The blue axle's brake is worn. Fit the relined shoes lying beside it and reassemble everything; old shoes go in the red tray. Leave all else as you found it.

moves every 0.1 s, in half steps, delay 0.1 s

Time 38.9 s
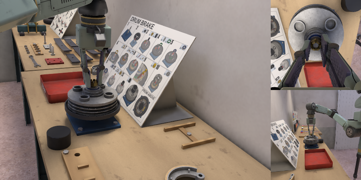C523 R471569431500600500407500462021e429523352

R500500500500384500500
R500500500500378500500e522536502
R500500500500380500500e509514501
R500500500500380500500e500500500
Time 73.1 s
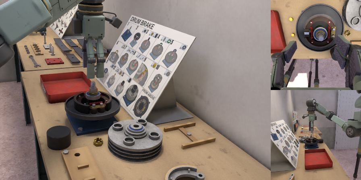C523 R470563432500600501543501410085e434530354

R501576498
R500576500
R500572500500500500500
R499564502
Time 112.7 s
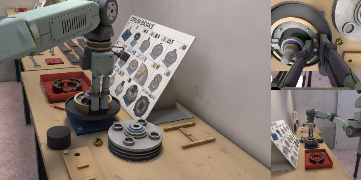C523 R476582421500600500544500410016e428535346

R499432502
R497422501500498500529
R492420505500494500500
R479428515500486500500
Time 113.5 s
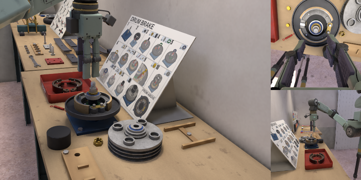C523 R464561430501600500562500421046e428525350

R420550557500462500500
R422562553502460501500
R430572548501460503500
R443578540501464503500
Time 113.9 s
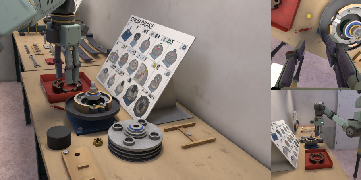C523 R450570440501600500579499439046e432528353

R463580526502474501500
R483578513502484501500e521542504
R495568504e515540498
R499554502
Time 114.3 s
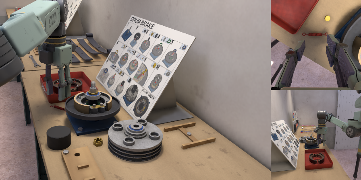C523 R441588446500600500590500456046e438535356

R500532500
hold
hold
hold
R501510498
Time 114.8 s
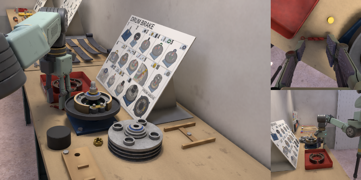C523 R441594446500600500590500456046e440538355

R501520498
R498520499500498500500
R500512500
hold
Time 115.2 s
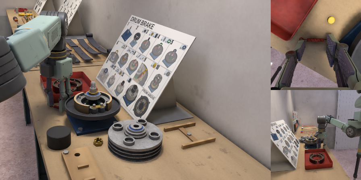C523 R441597445500600500590500456046e440540355

R500502500
hold
R500500500500500500489
hold
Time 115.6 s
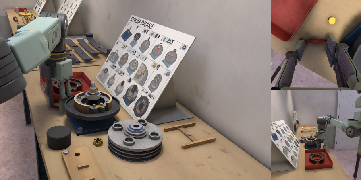C523 R441598445500600500590500457046e440540355

hold
hold
hold
hold
R499476502
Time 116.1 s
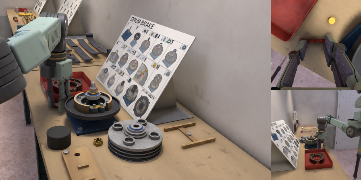C523 R441598445500600500590500457037e440540355

R500450500500498500500
R504426498500488500500
R510416492500470500500
R528412482500442500500
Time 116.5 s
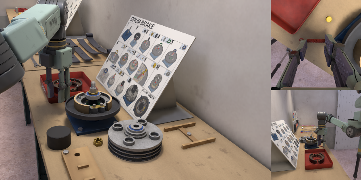C523 R441589445500600500592500460037e439537355

R548416468500416500500e499510494
R563424459500404500500e494506491
R571432454498404499500e494502494
R578442450498430499500e477474488
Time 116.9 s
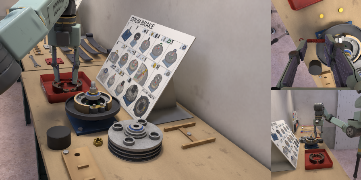C523 R452569439500600501598500520037e438537354

R586452445498462499500e457442483
R591472441498486499500e456440484
R591496441e476474490
R563530459
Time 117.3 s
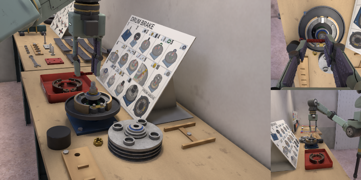C523 R469561427499600500590500544037e431529351

R529560480
R508572495
R503568499
R501546498
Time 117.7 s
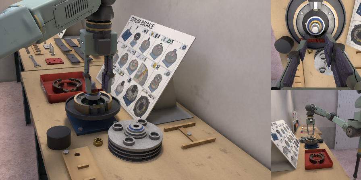C523 R475572424500600500590500544037e431534348

R498526499
R500510500
hold
hold
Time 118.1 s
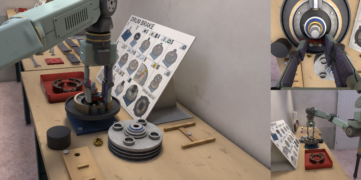C523 R475577423500600500590500544037e431537347

hold
R499500502
R497504501
R497508501
R497510501
R500508500
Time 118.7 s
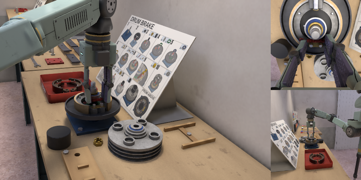C523 R475578424500600500590500544037e431537347

hold
R500502500
hold
R500500500
hold
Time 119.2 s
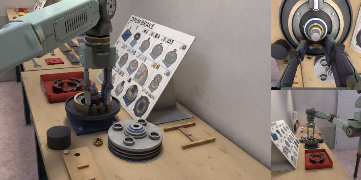C523 R475579424500600500590500544037e431538347

R500500500500500500506
hold
hold
hold
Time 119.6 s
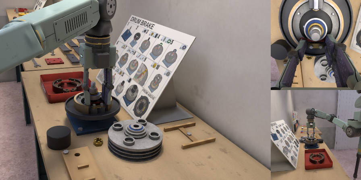C523 R475579424500600500590500544043e431538347

hold
hold
R500476500
R500450500500500500470
R500430500
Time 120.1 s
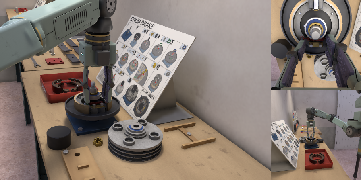C523 R475576424500600500590500544043e431537347

R497426505
R481442535
R463470567
R451500590
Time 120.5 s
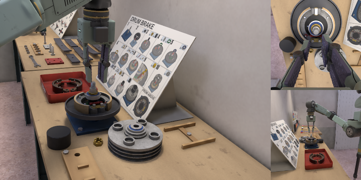C523 R472563428500600500590500544020e431530351

R449520593
R448530592
R447530594501506503500
R448530592500534504500e542492566
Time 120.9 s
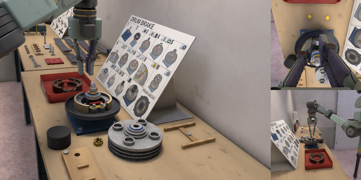C523 R462567447500600500590500544013e438525361

R448530592499566509500e540490572
R449528591500590512500e541504570
R449528591502602513500e543522567
R447530594505608515500e544536562
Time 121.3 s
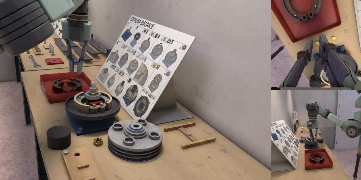C523 R451573466494600500600506496013e446523375

R449530593508610514500e535532554
R451536587509610512500e528530546
R455544580510604511500e517514534
R471550555509578508500e512518519
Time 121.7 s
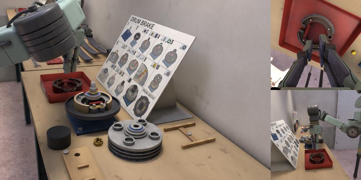C523 R440580485489599511567516428013e454529388

R488550528507550504500e514534504
R497534508506524501500e510532495
R499512502503508499500e503512495
Re500504496
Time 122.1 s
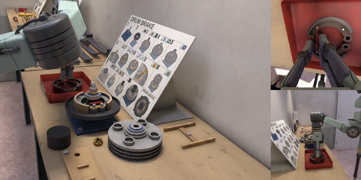C523 R437589491491598518542520411013e456534391

hold
R503502499
R500514500
R499526502
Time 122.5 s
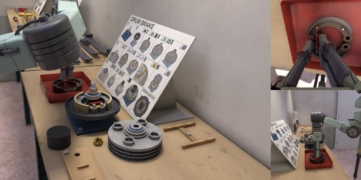C523 R437589491491598519541521411013e457535390

R499526502
R500518500
hold
hold
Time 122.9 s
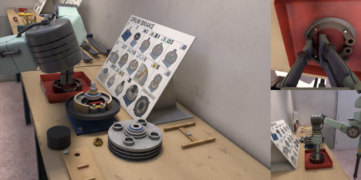C523 R437593491491598519541521411013e457536391

R500500500502500501494
hold
R500500500500500500500
hold
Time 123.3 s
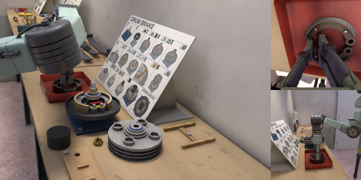C523 R437593491491598519541521411008e457537390

hold
hold
R501492498
R501480498
R501458498
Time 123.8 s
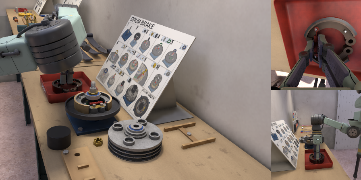C523 R437593491491598519541521411008e457536390

R502442489498498499500
R505450454493494496500
R508472415489492495500
R511494391489490495500
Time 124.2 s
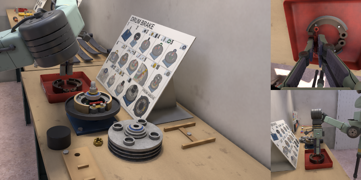C523 R437583487492598517543519412008e455532388

R511508387487488494500
R513514388487488494500e464518414
R513518388487490494500e460524416
R511532399487490494500
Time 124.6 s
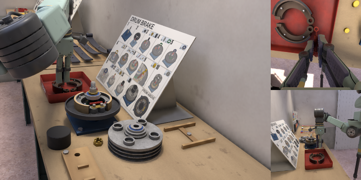C523 R440583465496600509550510414008e448533370

R510550412487490494500
R507558448491492495500
R501558479495496497500
R499542497
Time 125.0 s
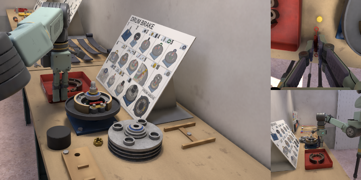C523 R442592447499600502556502417008e441539356

R500522500
hold
hold
hold
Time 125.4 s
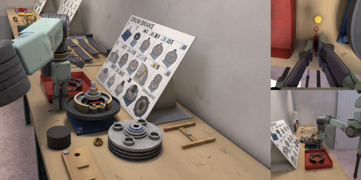C523 R442598447500600500556500417008e441541356

R500500500500500500506
hold
hold
hold
hold
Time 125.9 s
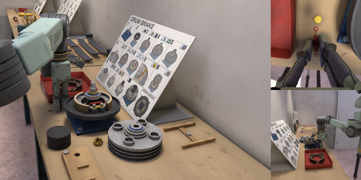C523 R442598447500600500556500417014e441541356

hold
R500476500
R500450500
R500430500
R500428500500504500532
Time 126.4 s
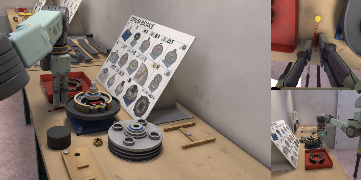C523 R442591447500600500556500417014e441539356

R500438500500534500500
R499454502499570502500e479446503
R498484503499594502500e487464506
R497510505499606502500e497488505
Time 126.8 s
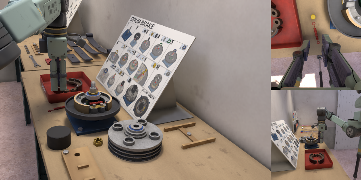C523 R442580447500600500527500404030e437530357

R497530505500612500500e505506503
R498534503500612500500e508514503
R498538503500614500500e504508500
R499538502500606500500e494488501
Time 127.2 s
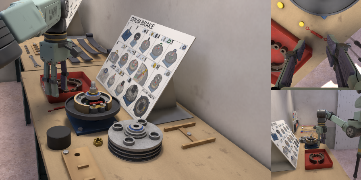C523 R441585448500600500450500413046e438529358

R500540500500572500500
R498540499500536500500
R500526500
hold
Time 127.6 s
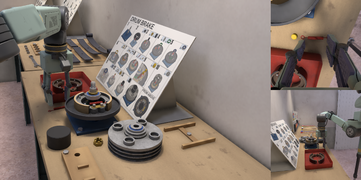C523 R441594448500600500417500444046e437527358

R500500500
hold
R500502500
R500510500
R500518500
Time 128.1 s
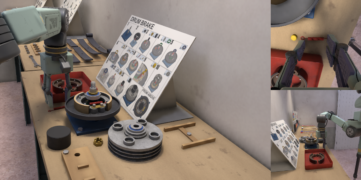C523 R441594448500600500417500444046e437528358

R500518500
R500512500
R500506500
hold
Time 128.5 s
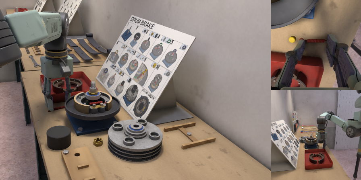C523 R441597448500600500418500443046e438529358

hold
R500500500500500500489
hold
hold
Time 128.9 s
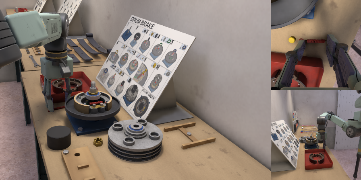C523 R441598448500600500418500443045e438529358

hold
hold
hold
R500476500
R501452498
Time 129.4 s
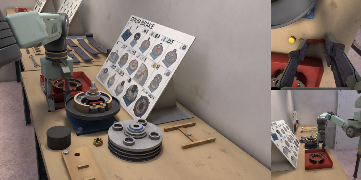C523 R441597448500600500418500443037e438529358

R507430497500502500500e489486495
R518418494500504500500e502510497
R539416486500508500500e503514495
R560418479499510502500e496500495
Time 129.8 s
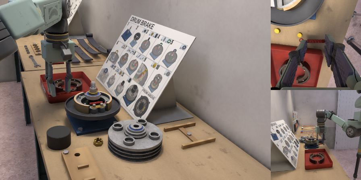C523 R444582447500600500416501445037e436527357

R573424473499510502500
R577430470500512500500
R583442469498512499500
R577464470498510499500
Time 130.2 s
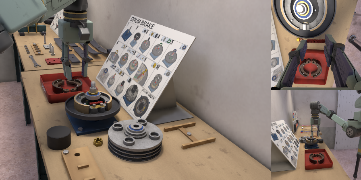C523 R459567442500600501412500452037e435526356

R552508480
R521550492e508528491
R504566500
R500560500500502500500
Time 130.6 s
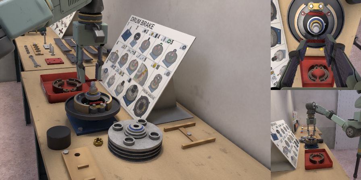C523 R468570438499600500411500455037e435527356

R500540500
R500520500
R500508500
hold
